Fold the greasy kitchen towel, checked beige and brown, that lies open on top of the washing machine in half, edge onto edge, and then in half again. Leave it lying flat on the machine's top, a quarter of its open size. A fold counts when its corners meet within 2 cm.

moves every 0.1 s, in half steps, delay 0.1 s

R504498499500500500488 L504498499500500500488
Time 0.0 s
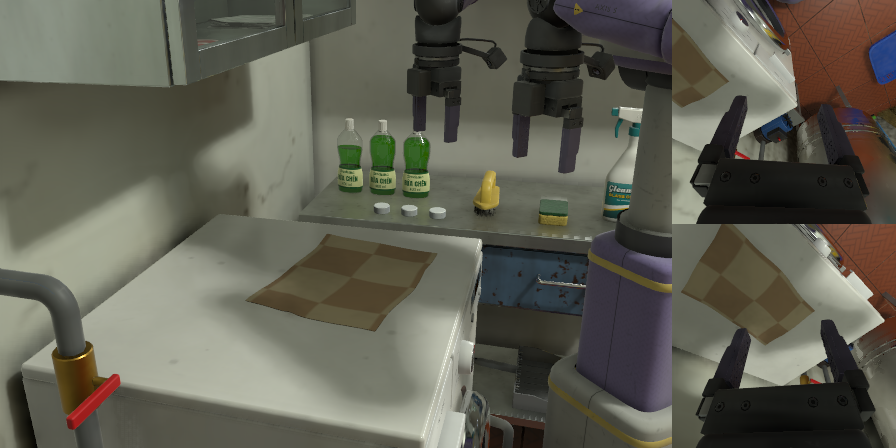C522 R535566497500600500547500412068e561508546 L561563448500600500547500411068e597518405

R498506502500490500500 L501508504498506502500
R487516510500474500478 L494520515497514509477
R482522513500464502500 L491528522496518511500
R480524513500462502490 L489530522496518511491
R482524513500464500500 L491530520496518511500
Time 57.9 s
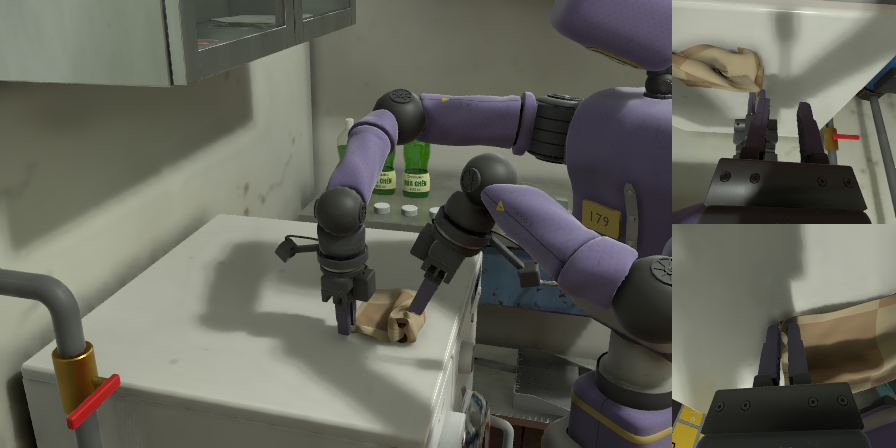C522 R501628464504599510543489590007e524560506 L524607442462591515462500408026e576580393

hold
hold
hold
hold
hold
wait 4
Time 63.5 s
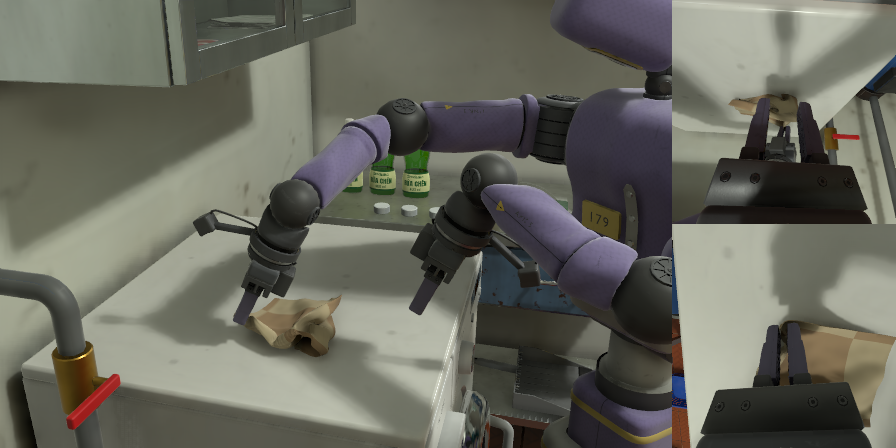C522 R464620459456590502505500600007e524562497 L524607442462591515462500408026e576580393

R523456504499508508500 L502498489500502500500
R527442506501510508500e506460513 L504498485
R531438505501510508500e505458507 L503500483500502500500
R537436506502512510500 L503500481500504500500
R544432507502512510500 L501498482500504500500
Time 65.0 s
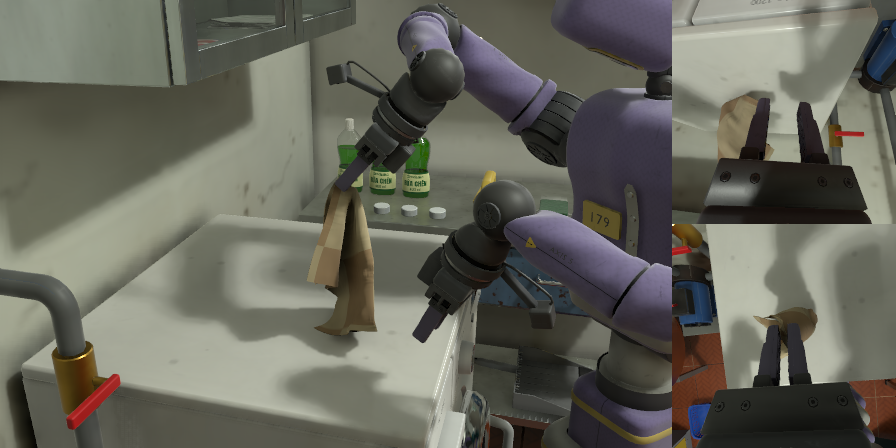C522 R503571464439577520532500595007e537529510 L524608428461589525445500416026e586582384

R535474504500504502500
L504500499500502500500
hold
hold
hold
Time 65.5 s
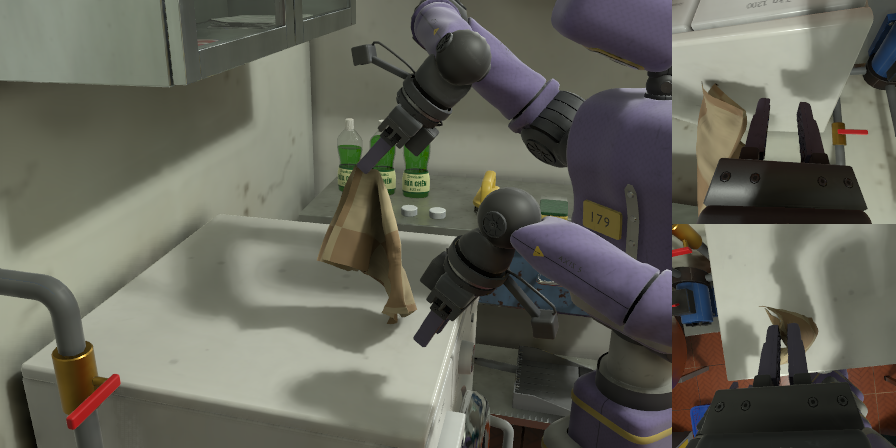C522 R507568465439576521533500594007e538527510 L525609427461588527443500418026e587582383

hold
L500498502
L498498502
hold
hold
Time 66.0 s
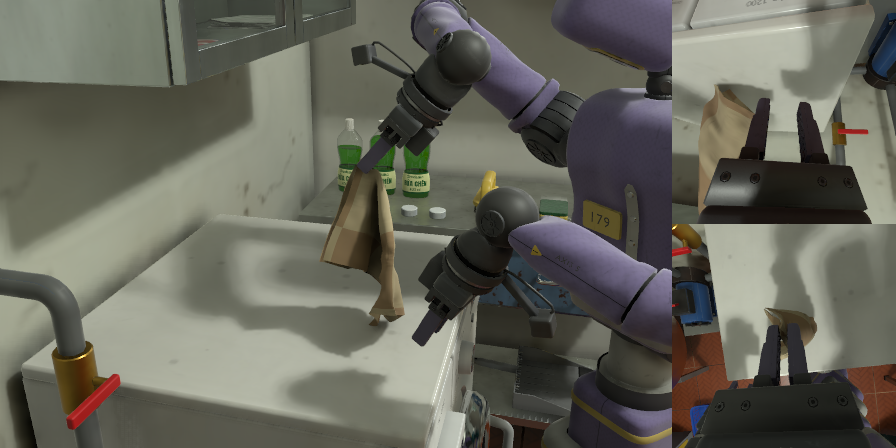C522 R507568465439576521533500594007e538527510 L524609427461588527444500417026e587582383

L502498502
hold
hold
hold
hold
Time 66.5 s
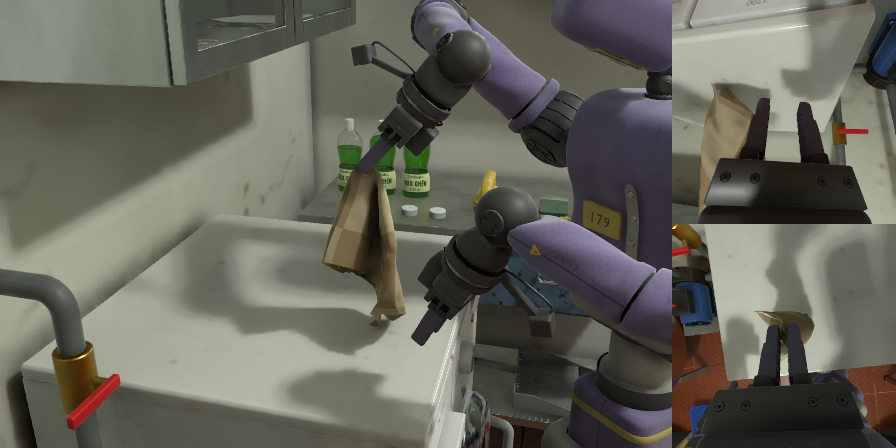C522 R507568465439576521533500594007e538527510 L524609427461588527444500417026e587582383

hold
hold
hold
hold
hold
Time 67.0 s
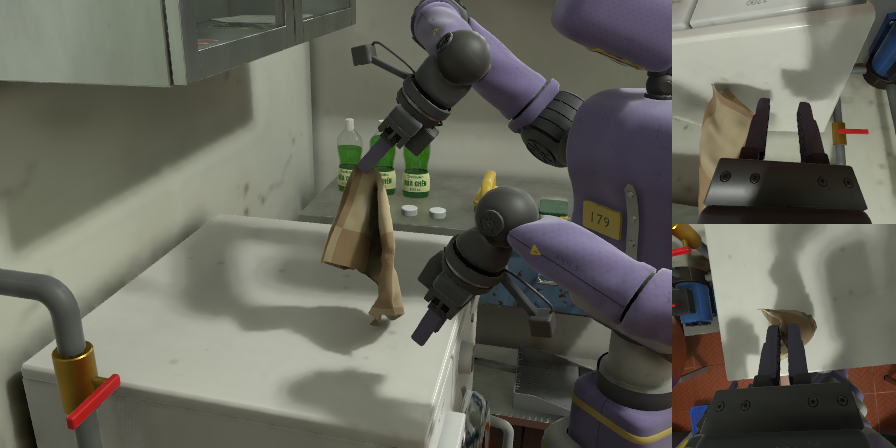C522 R507568465439576521533500594007e538527510 L524609427461588527444500417026e587582383

hold
hold
hold
hold
hold
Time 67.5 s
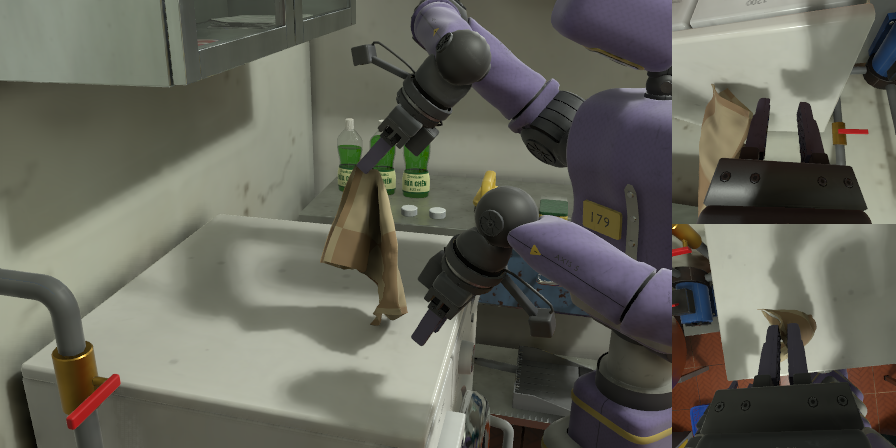C522 R507568465439576521533500594007e538527510 L524609427461588527444500417026e587582383

L501492504503512506506
L501484506508524511500
L499480506510530513500
L499480506512530512500
L499482506512530512500
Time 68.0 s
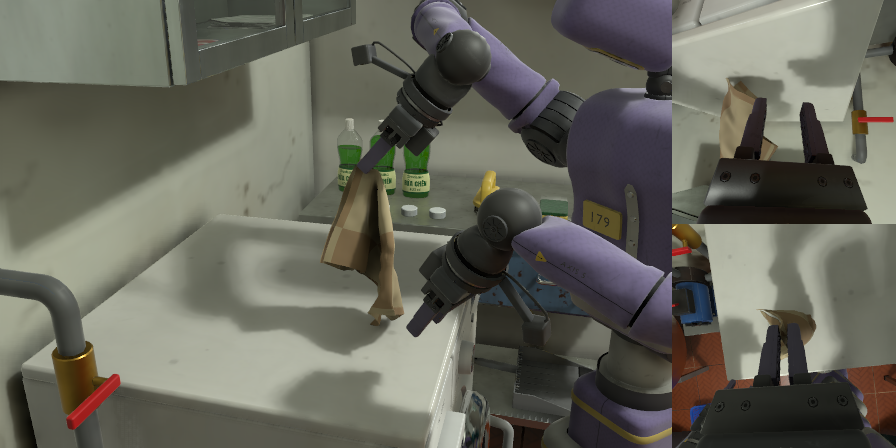C522 R507568465439576521533500594007e538527510 L523605428461583541428500431032e588582382

L497482507512530512500
L497482507514530510500
L497482507513528508500
L501488504507516505500
L502496502
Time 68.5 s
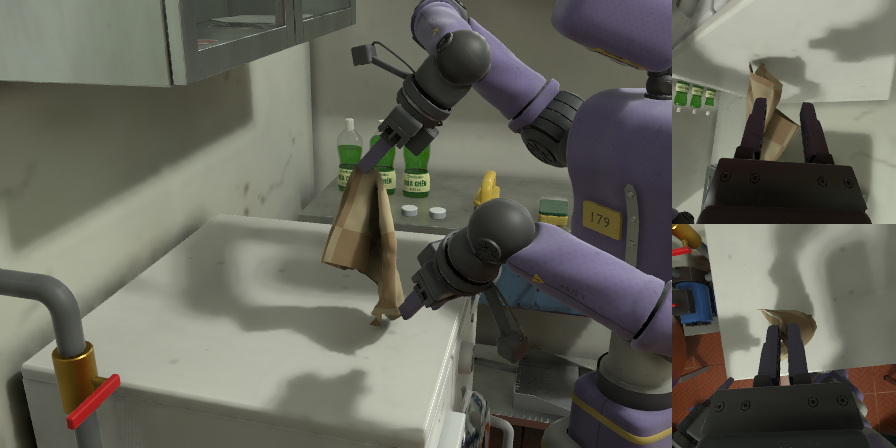C522 R507568464439576521533500594007e538527510 L522601430467574558413500450032e588583383

hold
hold
L502500502509512505506
L501500504515524508500
L497500509518526509500
L494502513520526509500
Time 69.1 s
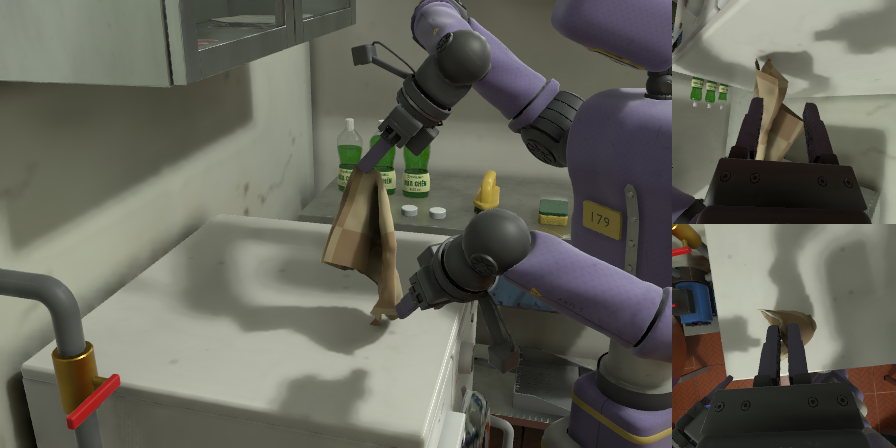C522 R507568465439576521533500594007e538527510 L522601430470570565409500458038e588585384

L493504519519528507500
L490506526517526505500
L487510533513518504500
L486512537509512503500
L489512534504506501500
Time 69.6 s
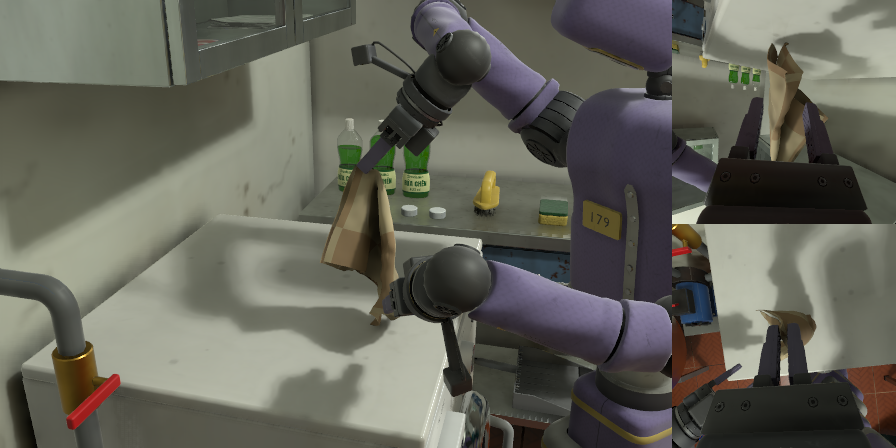C522 R507568464439576521533500594007e538527510 L519603436484556581402500481038e581588391

L495514529
L498514525
R504498499 L500514522
L501512520
L503510518
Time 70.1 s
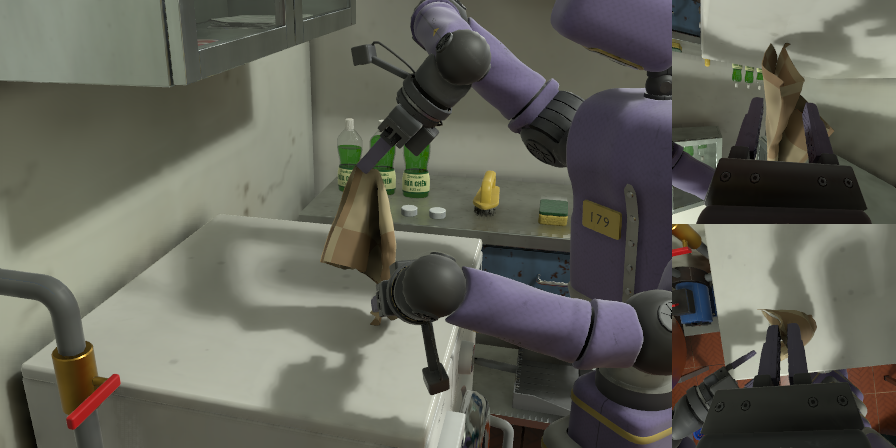C522 R507568465439576521533500594007e538527510 L516607444486554583401500483038e578591397

L502506512
hold
hold
L504498499500500500480
hold
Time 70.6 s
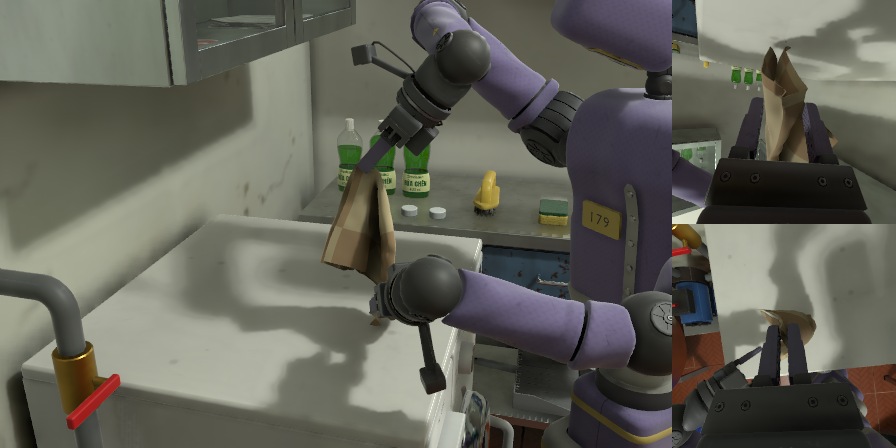C522 R507568465439576521533500594007e538527510 L516609446486554583401500483038e578591397

hold
hold
hold
hold
L504498499500500500491
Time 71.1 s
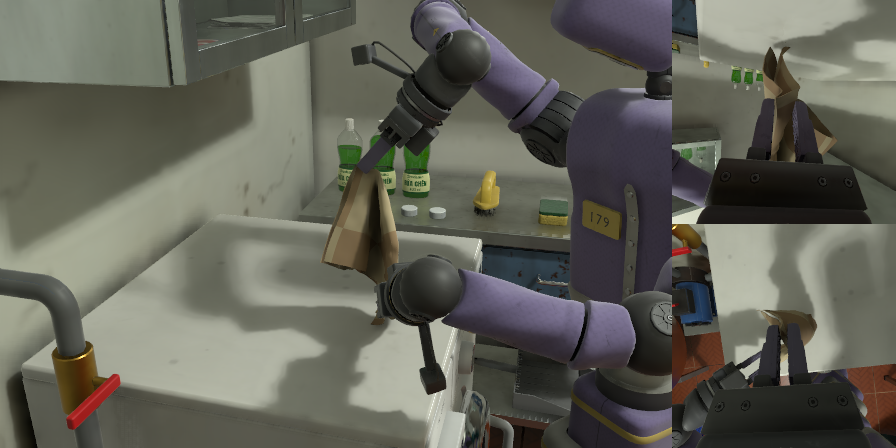C522 R507568465439576521533500594007e538527510 L516609446486554583401500483018e578591397

L504498499500500500491
L504498499500500500495
hold
hold
hold
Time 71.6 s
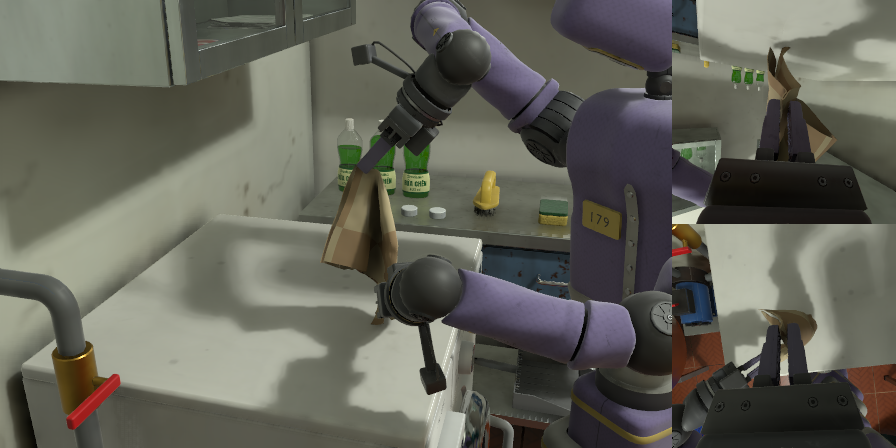C522 R507568465439576521533500594007e538527510 L516609446486555583401500483002e578591397

hold
hold
hold
hold
hold
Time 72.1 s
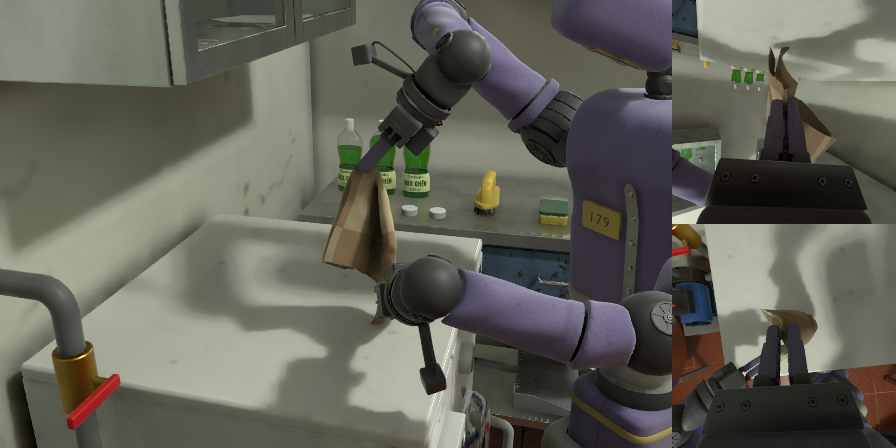C522 R507568465439576521533500594007e538527510 L516609446486555583401500483002e578591397

R503506508497514494500 L491490495488500504500
R505514515492528491500 L480482491477502510500
R503516520490532489500 L476478490474502512500e475456508
R501516520490532489500 L476480490474500512500e477456508
R503516518489534492490 L476480492474500512500
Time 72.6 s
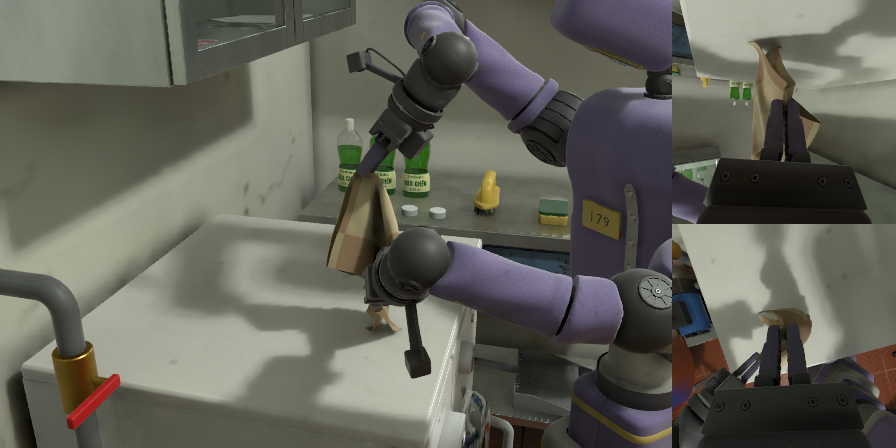C522 R507571468451582529554503584006e537528510 L510605444482568571402489485002e573583398

R503516518489534494500 L476480492474502512500
R499516518489532494500 L476482490474502514500
R499516516489532494500 L476482492474500514500
R499516516487532494500e495508505 L478482491474500516500
R499514516487532496500 L478482491474502516500
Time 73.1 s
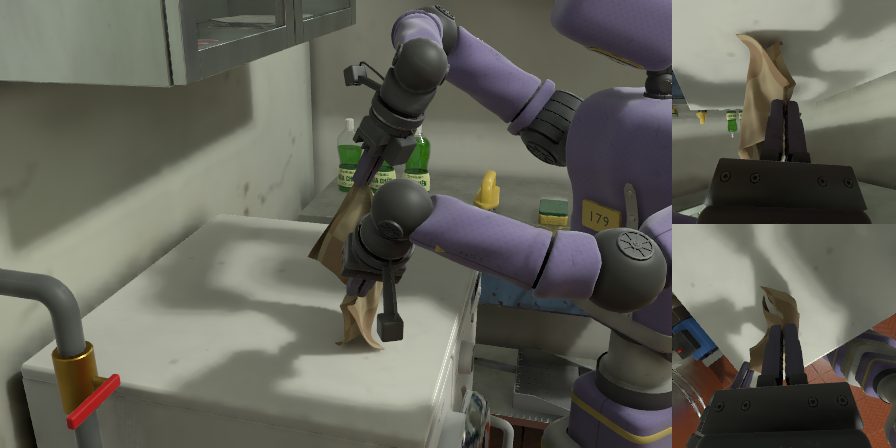C522 R506576473464588532576507565002e535531512 L503601442474579555403476490002e569576401

R498514514487532496500 L479484493476502516500
R496516515485532496500 L479486493477500518500
R494516515486532498500 L479486493477500518500
R494516515486534500500 L479484493477502518500
R494516513486534500500 L479486493477502520500
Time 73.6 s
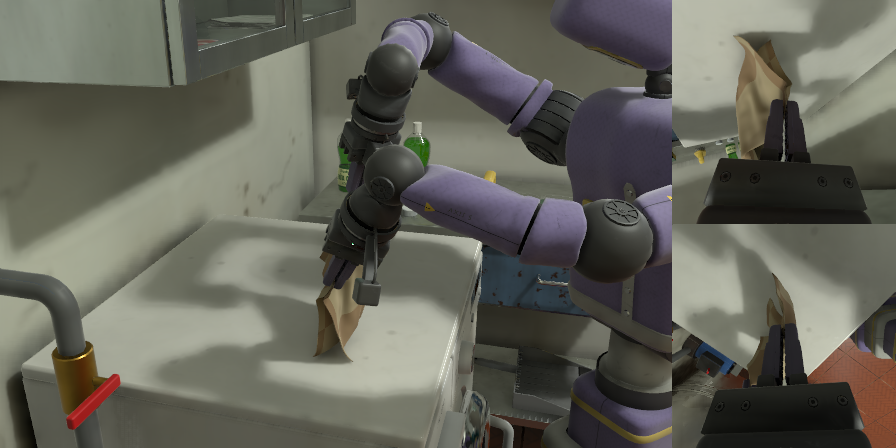C522 R504581477477593529592511538002e534534516 L496597440462585537409460499002e567569405

R492514513486532500500 L479486493477500520500
R492514513486532502500 L479488495479500520500
R492516513487532504500 L481488495479502520500
R490516512488532504500 L481488497479502522500
R488516512487532504500e499508506 L479488497479500522500
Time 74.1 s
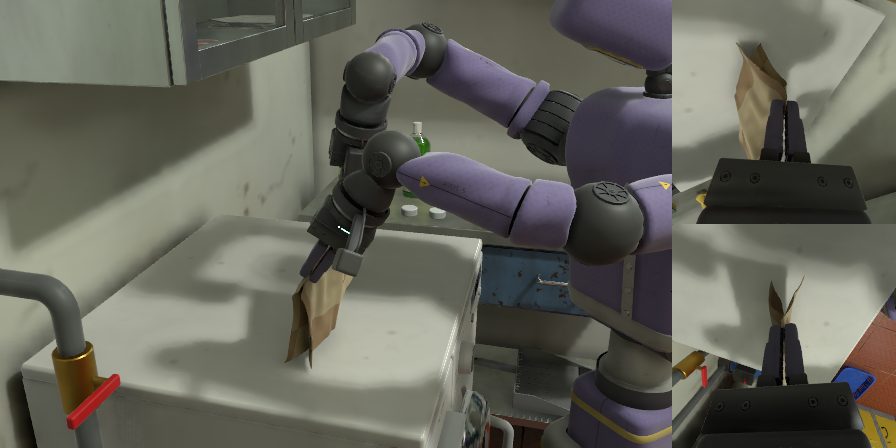C522 R501585481483596523599516506002e534538521 L489594439447583519418444511002e565566408

R488516512487532504500 L479488495481500521500
R487514510487532506500 L481488497481502521500
R486514510487532508500 L482490499482502523500
R486514510489530508500e493522509 L482492499484502523500
R493508505495520505500e492520503 L490494500490502514500
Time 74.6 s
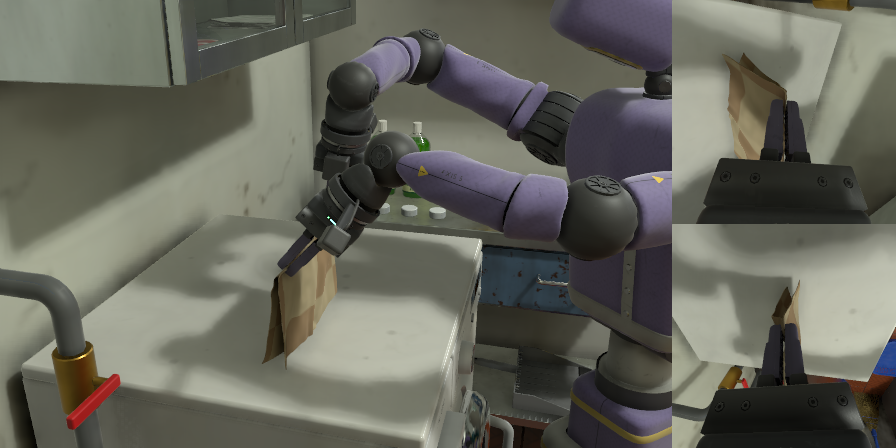C522 R496591485484598515594520471002e533542525 L481591438430571505432431524002e565565410

hold
R504498499
hold
hold
L506498499
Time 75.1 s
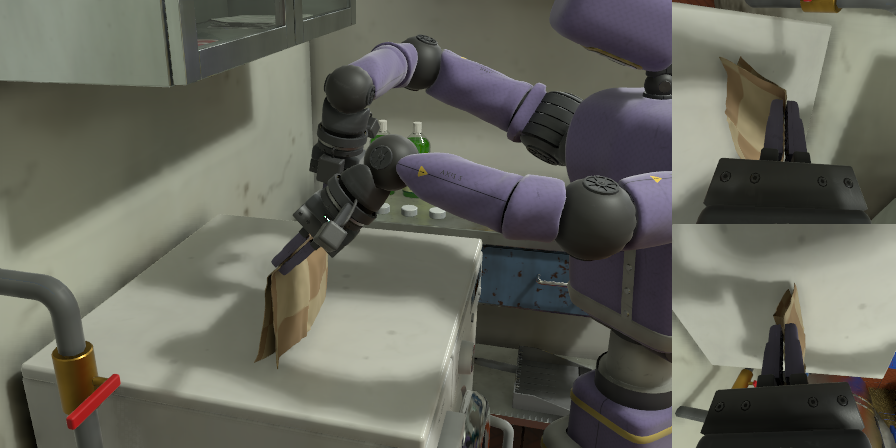C522 R496591485484597515593520468002e533543526 L480591438428570504433430525002e564565410

hold
hold
hold
hold
hold
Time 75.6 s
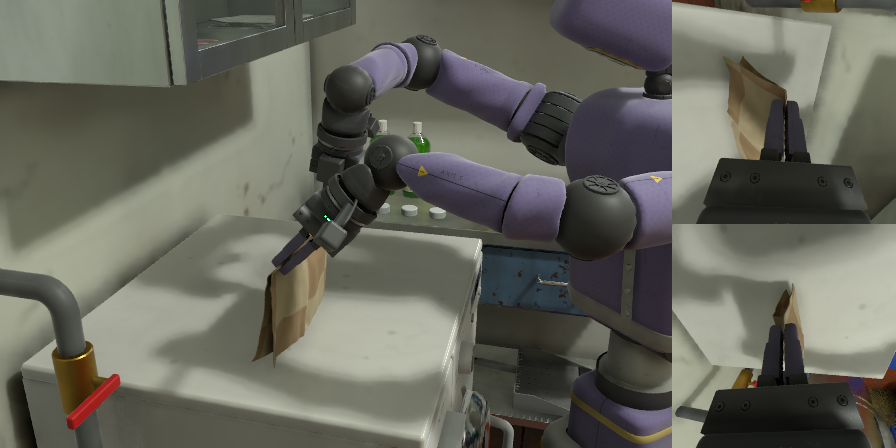C522 R496591485484597515593520468002e533543526 L480591438428570504433430525002e564565410

hold
hold
hold
hold
hold
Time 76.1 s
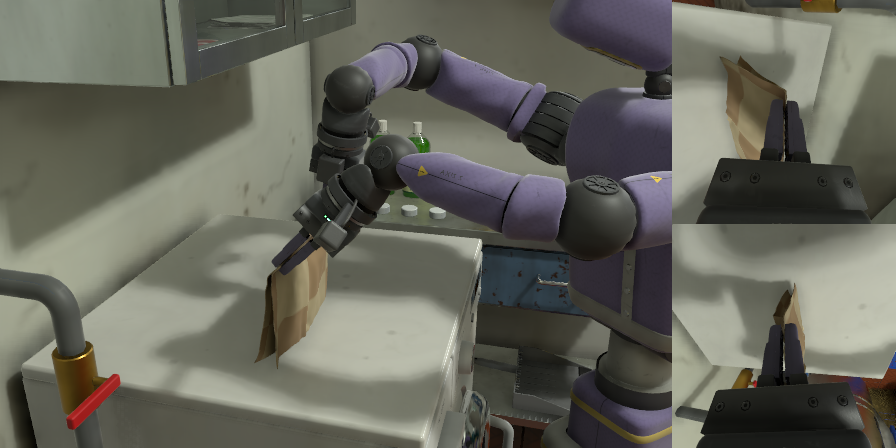C522 R496591485484597515593520468002e533543526 L480591438428570504433430525002e564565410

hold
hold
hold
hold
hold
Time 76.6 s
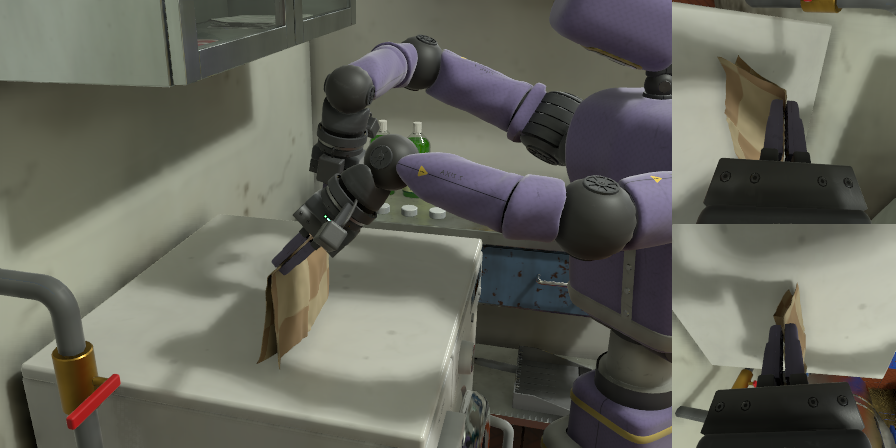C522 R496591485484597515593520468002e533543526 L480591438428570504433430525002e564565410

hold
hold
hold
R523512494503500506500 L523514492
R542528487506500511500 L542528487498498498500
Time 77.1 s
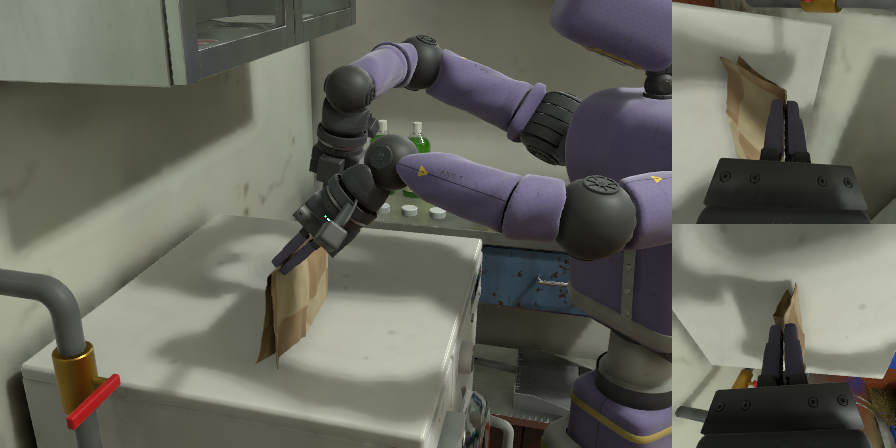C522 R497592484482597516592522468002e533543526 L482592438428570504433430525002e565566408

R552540483508500513500 L554540483499498496500e521516456
R556548483509500515500 L558550482499500494500e523520458
R558556482509500515500e482520479 L560556482499500494500
R560560482509500515500 L562560482499500494500
R560560482509498517500 L562562482499500494500
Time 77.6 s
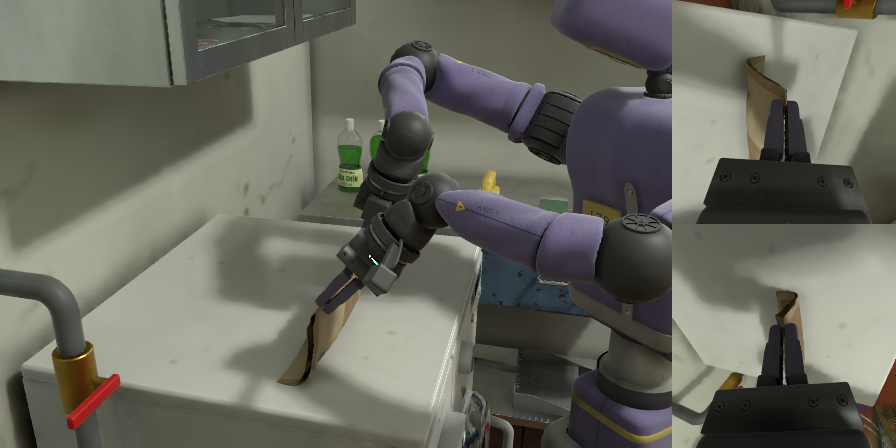C522 R512606480468592524588538471002e530546522 L497606433431572503431433526002e573573395

R560560482507498517500 L562564482499500494500
R560560482507500515500 L560562482499500494500
R556556483509500515500 L556556483
R552546483509500515500 L552548483497500496500
R550538484506500513500 L550540484497500494500
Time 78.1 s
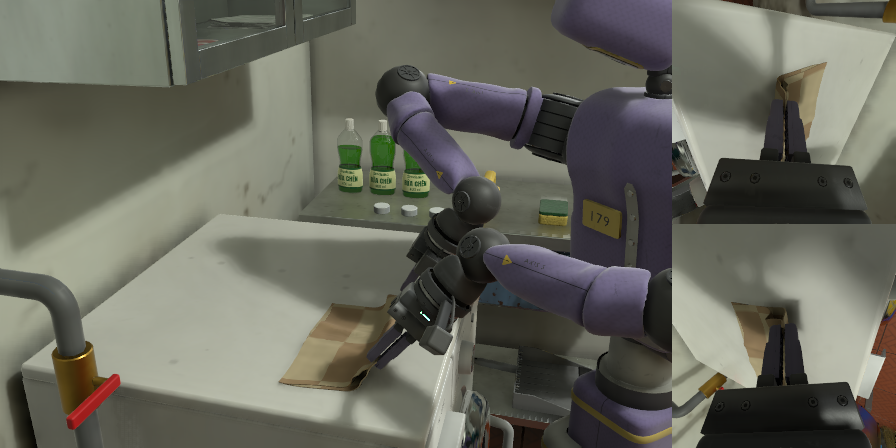C522 R525621475455584530582552476002e525551506 L510620429434575502428436526002e580580389

R546528486506500511500 L546528486
R539516490506500511500 L541518489499500496500
R525508494 L525508494
R510502498
hold
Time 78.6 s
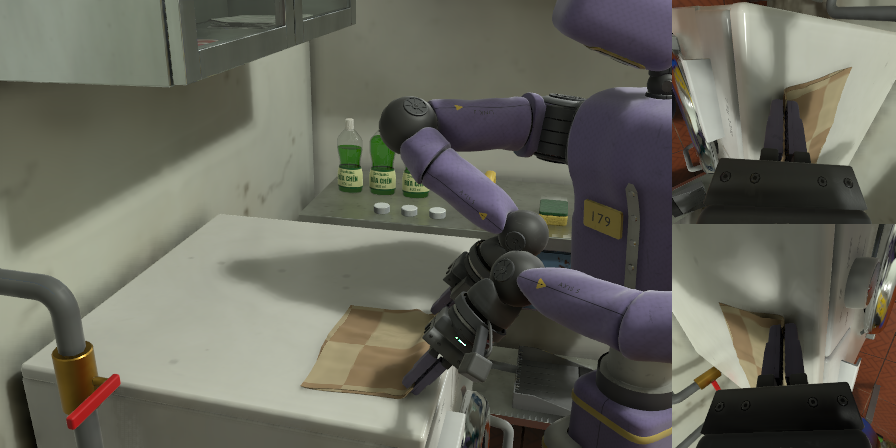C522 R534626472448579533577560478002e525559489 L520626425436577501426438527002e587583384

hold
hold
hold
R502498502500500500513 L502498502500500500510
hold
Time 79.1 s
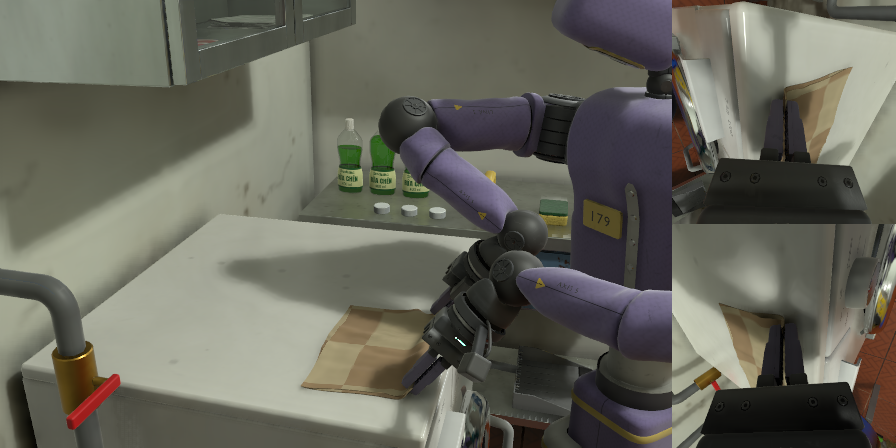C522 R534626472448579533577560478002e525559489 L519626426436577501426438527002e587583384

hold
hold
hold
hold
R508490497 L508488501
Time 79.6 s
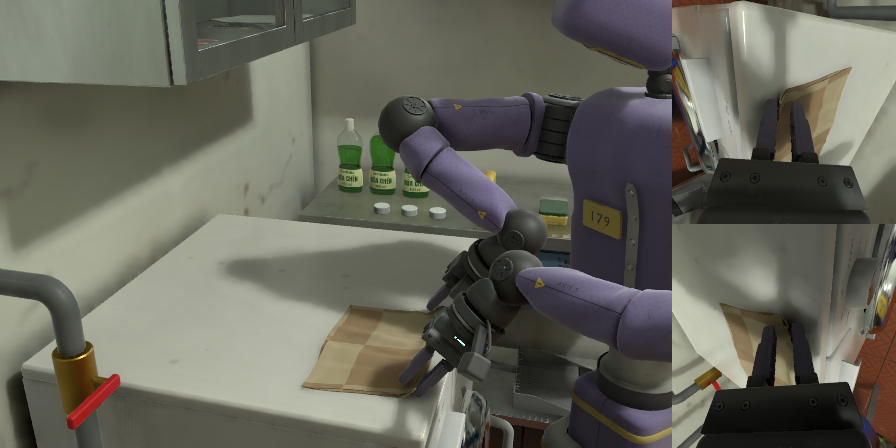C522 R534626472448579533577560478015e525559489 L519626426436577501426438527012e587583384

R519472491 L520470499
R514462488500494498500 L529462503502494498505
R494466487495482495500 L529466516505484491500
R476476490492474491503 L522476523508478487500
R468484491490468489500 L512484522510474486500
